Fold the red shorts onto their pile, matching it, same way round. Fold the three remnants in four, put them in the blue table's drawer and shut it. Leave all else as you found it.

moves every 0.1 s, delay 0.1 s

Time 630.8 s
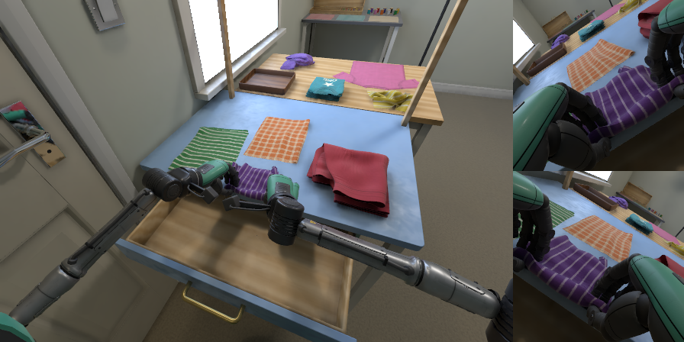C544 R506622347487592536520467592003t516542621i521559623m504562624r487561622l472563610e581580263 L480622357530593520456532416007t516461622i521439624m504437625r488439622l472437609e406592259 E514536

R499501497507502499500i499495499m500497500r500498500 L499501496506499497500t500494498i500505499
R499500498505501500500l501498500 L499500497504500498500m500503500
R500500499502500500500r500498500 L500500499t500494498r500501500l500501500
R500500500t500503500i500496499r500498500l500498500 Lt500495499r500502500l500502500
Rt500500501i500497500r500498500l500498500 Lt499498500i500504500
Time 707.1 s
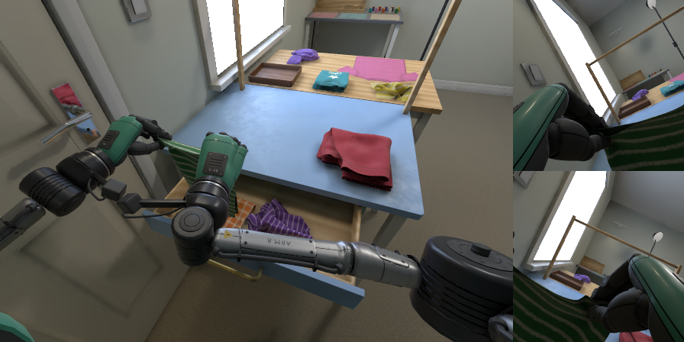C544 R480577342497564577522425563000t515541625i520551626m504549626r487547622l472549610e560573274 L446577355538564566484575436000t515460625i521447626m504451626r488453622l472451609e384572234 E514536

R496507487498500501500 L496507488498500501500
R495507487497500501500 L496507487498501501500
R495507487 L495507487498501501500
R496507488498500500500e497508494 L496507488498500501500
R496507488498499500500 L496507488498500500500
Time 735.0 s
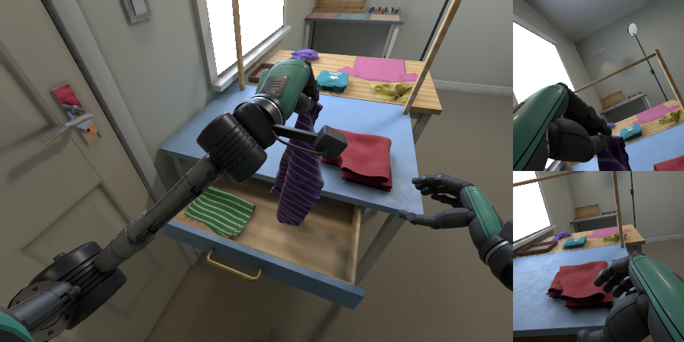C544 R574589320451558565560468573060t515509624i521584625m504584625r487584622l472587610e627543204 L524549345548561563484577438000t515460625i522450625m504452626r488453622l472451609e430590283 E514536

hold
hold
hold
hold
hold
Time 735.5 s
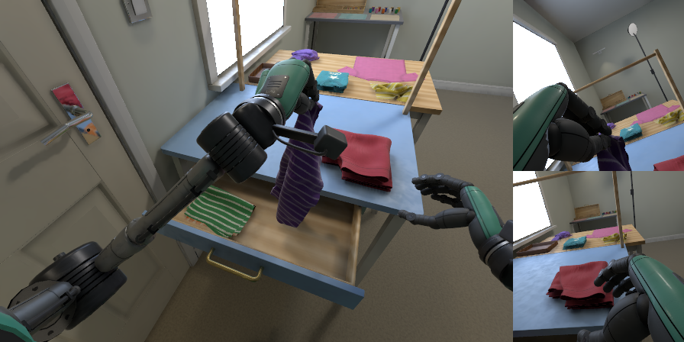C544 R574589320451558565560468573060t515509624i521584625m504584625r487584622l472587610e627543204 L524549345548561563484577438000t515460625i522450625m504452626r488453622l472451609e430590283 E514536

hold
hold
hold
hold
hold
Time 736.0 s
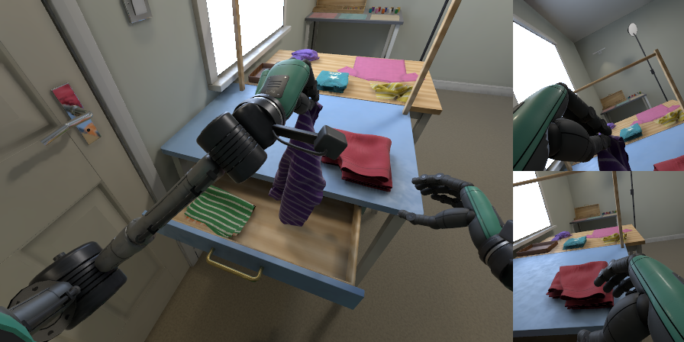C544 R574589320451558565560468573060t515509624i521584625m504584625r487584622l472587610e627543204 L524549345548561563484577438000t515460625i522450625m504452626r488453622l472451609e430590283 E514536

hold
hold
hold
hold
hold
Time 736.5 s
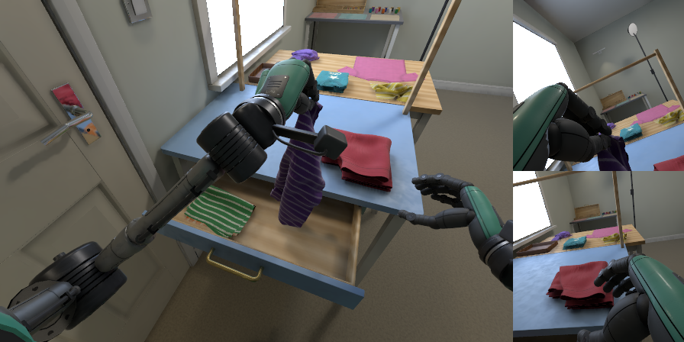C544 R574589320451558565560468573060t515509624i521584625m504584625r487584622l472587610e627543204 L524549345548561563484577438000t515460625i522450625m504452626r488453622l472451609e430590283 E514536

hold
hold
hold
hold
hold
R496498503499499501500 L497500501500506500500
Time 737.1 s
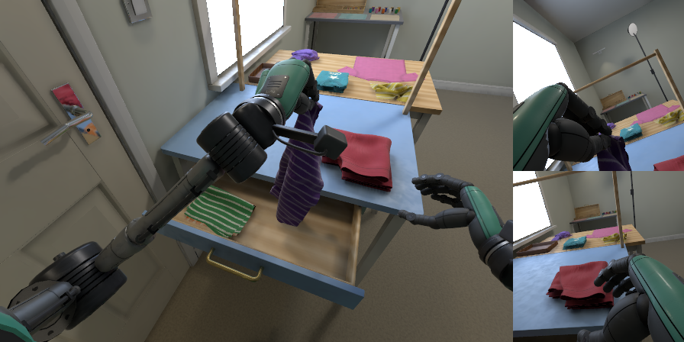C544 R574589320451558565560468573060t515509624i521584625m504584625r487584622l472587610e627543204 L524549345548561563484577438000t515460625i522450625m504452626r488453622l472451609e430590283 E514536

R492495506499498503500 L494500503499511501500
R490494507499498503500 L492499504499513501500
R490494508499498502500 L492499504500514500500e468481503
R491494508499498502500 L492499503500514500500
R491495507499498503500 L493500503499513501500
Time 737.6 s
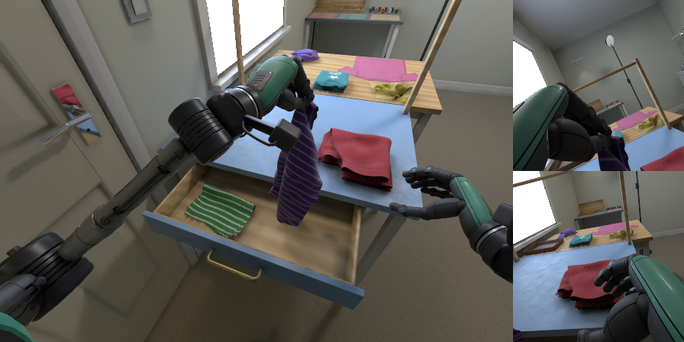C544 R570587323447557562559472576060t515509624i521584625m504584625r487584622l472587610e627545207 L522549347560562551471576442000t515460625i522451625m504452626r488453622l472451609e419584284 E514536

R491495507499497503500 L493499503499513501500
R491494507499497502500 L493499504500514501500
R491494507499498502500 L494499503500514500500
R491495507499498503500 L494500503499514500500
R491495507499498503500 L494500503499514501500
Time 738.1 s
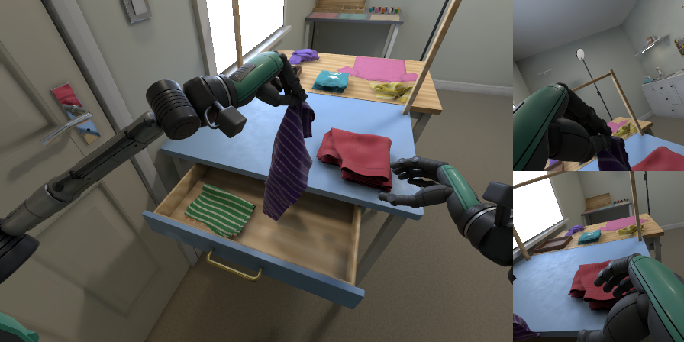C544 R565584327441555559557476579060t515509624i521584625m504584625r487584622l472587610e627547211 L519549348570563534456575451000t515460625i522451625m504452626r488453622l472451609e404570286 E514536

R492495506499498502500 L493499503499513501500
R492495506499498502500 L493499504499512500500
R492496506499498502500 L494499504499511500500m501507496
R492496506499498502500 L495499503499511501500
R492495507499497502500e500499509 L495500502499513501500
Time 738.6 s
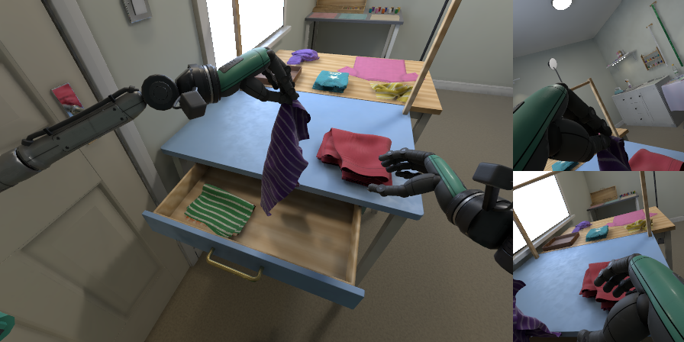C544 R560582331436554555554481582060t515509624i521584625m504584625r487584622l472587610e626549216 L515549350575564517445574461000t514460625i522451625m504452626r488453622l472451609e397555288 E514536

R491495507499497503500e499499511 L495500502500514500500
R491494507500498503500 L494499503500514500500
R493496505500499502500 L495499502500511500500
hold
R499499500
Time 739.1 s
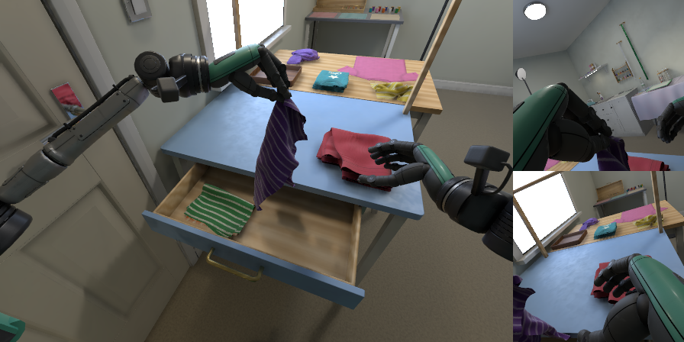C544 R556579334432551552552484584060t515509624i521584625m504584625r487584622l472587610e626549220 L512549350576564500438574474000t514460625i522451625m504452626r488453622l472451609e404563290 E514536

L500500500500500500500
hold
L500500500
hold
hold
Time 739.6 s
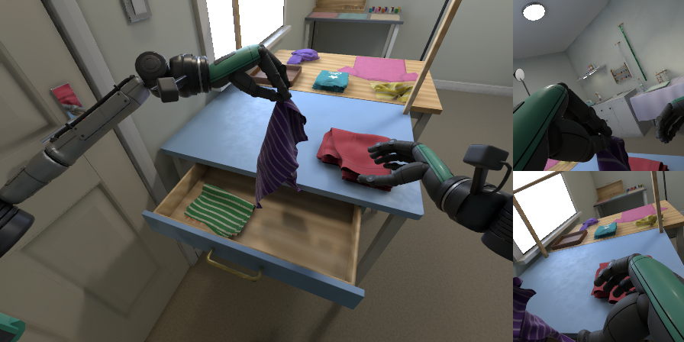C544 R556579334432551552552484584060t515509624i521584625m504584625r487584622l472587610e626550221 L513549350576564500438574474000t514460625i522451625m504452626r488453622l472451609e404563291 E514536

hold
hold
hold
hold
hold
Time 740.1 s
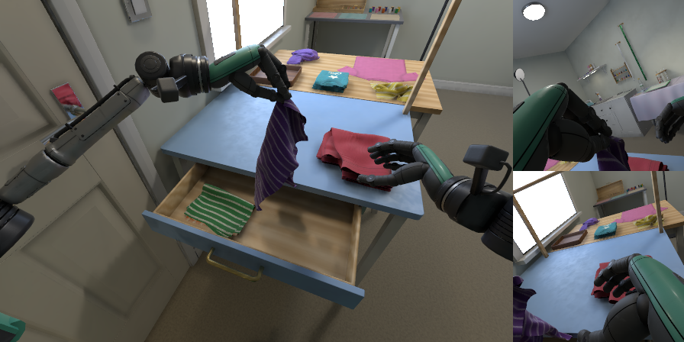C544 R556579334432551552552484584060t515509624i521584625m504584625r487584622l472587610e626550221 L513549350576564500438574474000t514460625i522451625m504452626r488453622l472451609e404563291 E514536

hold
hold
hold
hold
R492499507500498503500t500506500i500495500m500496500r500495500l500497500
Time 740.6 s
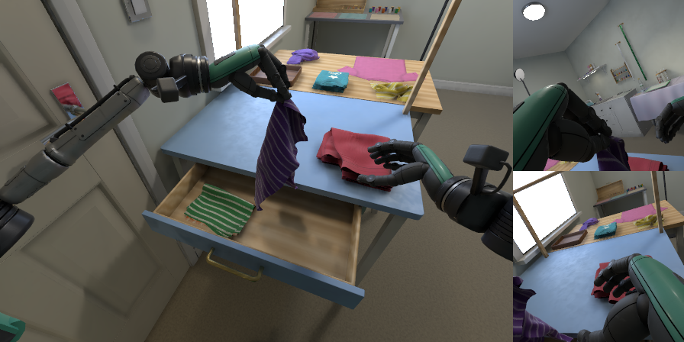C544 R556579334432551552552484584060t515509624i521584625m504584625r487584622l472587610e626550221 L513549350576564500438574474000t514460625i522451625m504452626r488453622l472451609e404563291 E514536

R484498514500497506500t500507500i500490500m500490500r500490500l500491500
R481498517500497508500i500489500m500489500r500495500l500490500
R480498517500497508500t500505500i500495500m500495500r500495500l500497499
R480498516501497507500i500497500m500497500r500497500l500497499
R481497516501497507500t500503500
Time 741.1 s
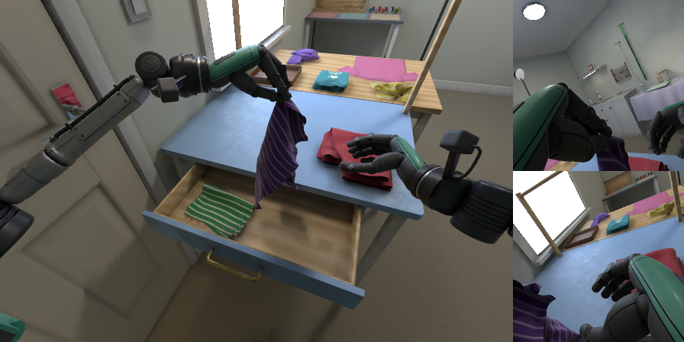C544 R546578341423543548549490587043t515517624i521574625m504575625r487577622l472578609e623554229 L513549350576565500438574474000t514460625i522451625m504452626r488453622l472451609e404563291 E514536

R481497516500497508500t500501500m500500501
R481497516500498508500t500507499i500495499m500498500e489509520
R481498517501498507500t500501500i500499500m501500500e489509519
R482498515501497507500t500507499i500497499m500498499
R489499509t500499500i500503500m500501500
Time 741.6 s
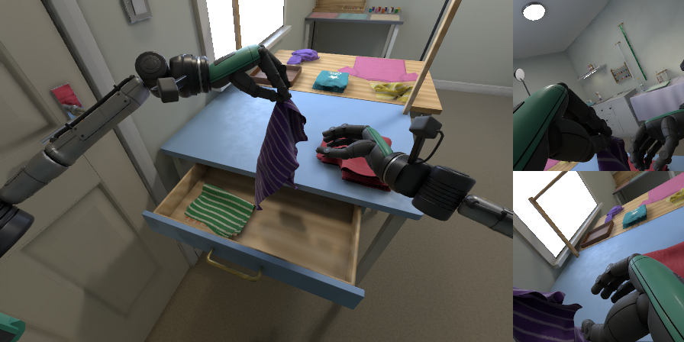C544 R536577350416531544545495589036t515521624i521571625m504573625r487574622l472576609e617560240 L513549350576565500438574474000t514460625i522451625m504452626r488453622l472451609e404563291 E514536

hold
Rt500497501i500503501m500501501
R500500499
hold
hold
hold
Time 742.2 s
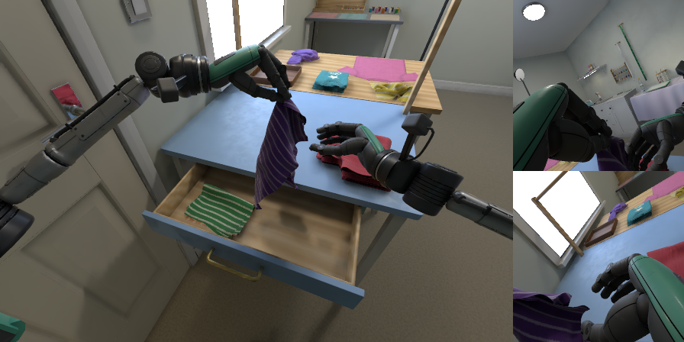C544 R534577352415529544545496589038t515520625i521574626m504574626r487574622l472576609e615562243 L513549350576564500438574474000t514460625i522451625m504452626r488453622l472451609e404563291 E514536

hold
hold
hold
R495500502
R490501505
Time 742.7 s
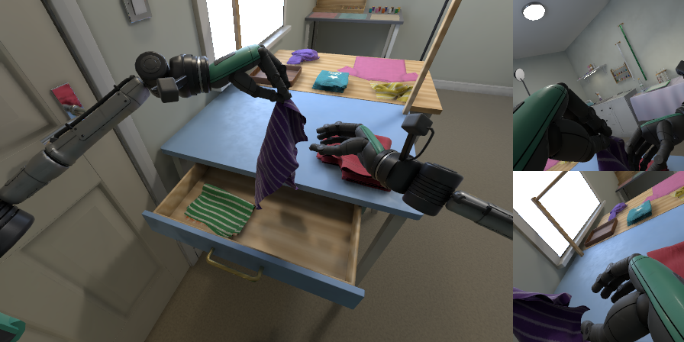C544 R534577352415529544545496589038t515520625i521574626m504574626r487574622l472576609e615562243 L513549350576564500438574474000t514460625i522451625m504452626r488453622l472451609e404563291 E514536

R488502506
R488501505
R489501505
R489501505
R489502506
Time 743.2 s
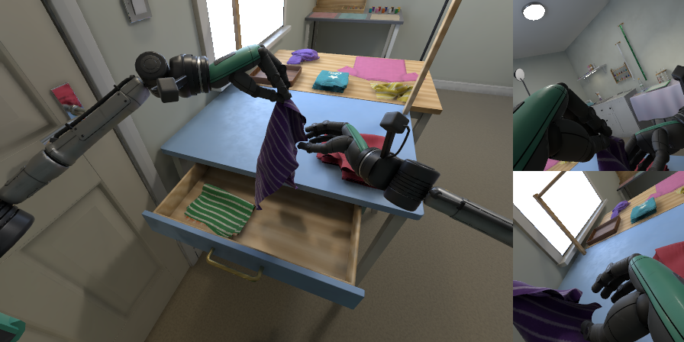C544 R527578355415529544545496589038t515520625i521574626m504574626r487574622l472576609e612565247 L513549350576564500438574474000t514460625i522451625m504452626r488453622l472451609e404563291 E514536

R489501505
R493501503
hold
hold
hold
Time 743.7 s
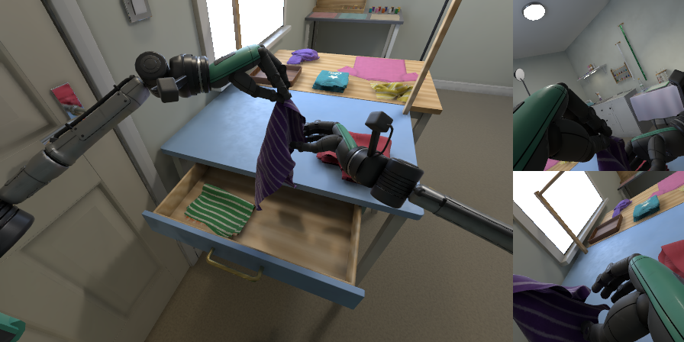C544 R524578357415529544545496589038t515520625i521574626m504574626r487574622l472576609e609567250 L513549350576564500438574474000t514460625i522451625m504452626r488453622l472451609e404563291 E514536

hold
hold
Rt500502500i500498500m500498500r500499500l500498500
Rt500506500i500494500m500494500r500495500l500494500
hold
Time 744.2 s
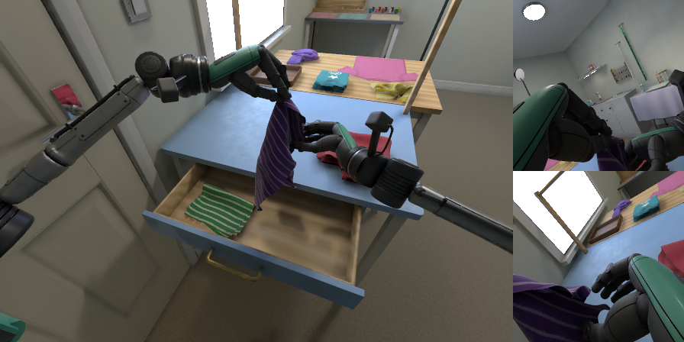C544 R524578357415529544545496589037t515521625i521573626m504573626r487574622l472575609e609567250 L513549350576564500438574474000t514460625i522451625m504452626r488453622l472451609e404563291 E514536

Rt500505500i500494500m500494500r500495500l501494500
Rt500505500i500494500m500494500r500495500l501495500
Rt500505500i500494500m500494500r500495500l500495500
Rt500505500i500494500m500494500r500495500l500496500
Rt500505500i500494500m500494500r500495500l500496500
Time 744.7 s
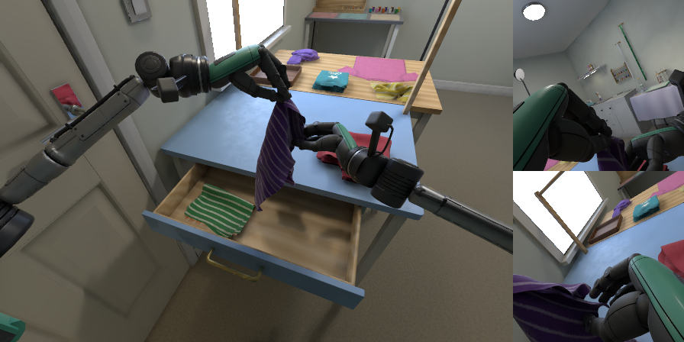C544 R524578357415529544545496589018t515530625i521563626m504563626r487565622l472566609e609567250 L513549350576564500438574474000t514460625i522451625m504452626r488453622l472451609e404563291 E514536

Rt500505500i500494500m500494500r500495500l500496500
Rt500505500i500494500m500494500r500495500l500496500
Rt500505500i500493500m500494500r500495500l500496500
Rt500505500i500493500m500494500r500495500l500496500
Rt500505500i500493499m500494499r500495500l500496500
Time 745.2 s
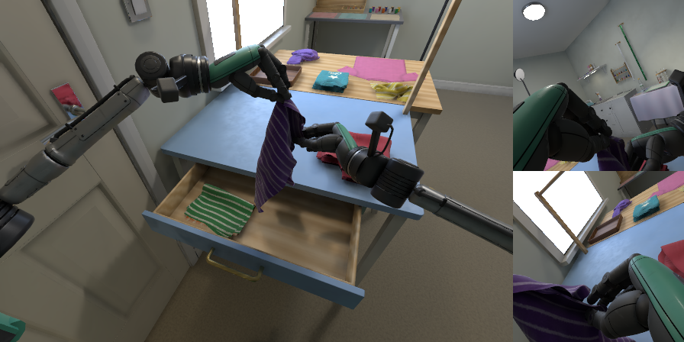C544 R524578357415529544545496589003t516537625i521554626m504554626r487558622l472560609e609567250 L513549350576564500438574474000t514460625i522451625m504452626r488453622l472451609e404563291 E514536

Rt499505500i500493498m500494499r500494500l500496500
Rt499507499m500495499r500494500l500496500
Rt500508499r500494500l500496500
Rt501506498m500499499r500495500l500493500
Rt501514495i498491497m500497498
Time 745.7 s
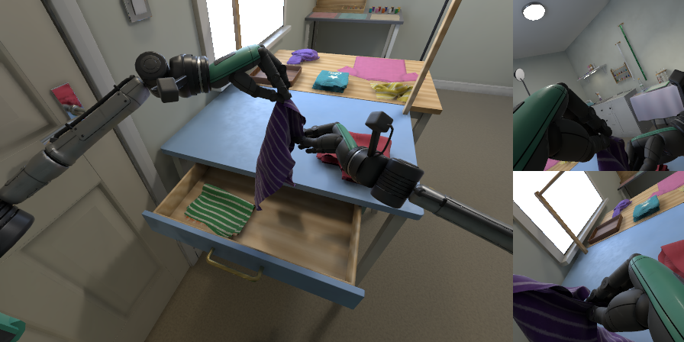C544 R524578357415529544545496589000t515539626i522550626m504549626r487549622l472554609e609567250 L513549350576564500438574474000t514460625i522451625m504452626r488453622l472451609e404563291 E514536

Rt502521492i498487495m501494497
Rt503525490i497486494m501493497l501499500
hold
hold
hold
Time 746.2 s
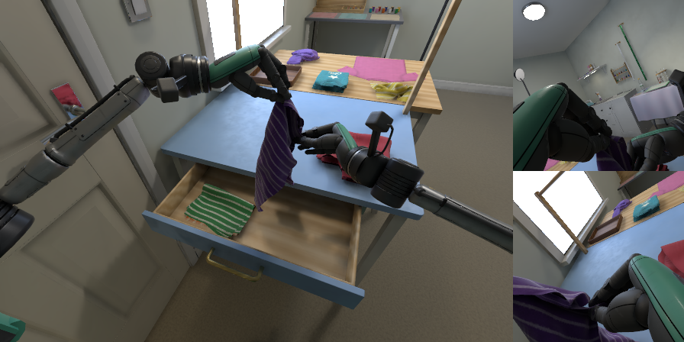C544 R524578357415529544545496589000t512540625i517550625m504548626r487547622l472549609e609567250 L513549350576564500438574474000t514460625i522451625m504452626r488453622l472451609e404563291 E514536

hold
hold
hold
hold
hold
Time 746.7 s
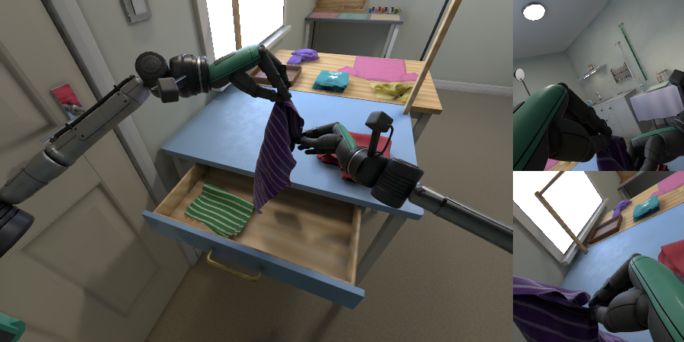C544 R524578357415529544545496589000t512540625i517550625m504548626r487547622l473549609e609567250 L513549350576564500438574474000t514460625i522451625m504452626r488453622l472451609e404563291 E514536

hold
hold
hold
hold
hold
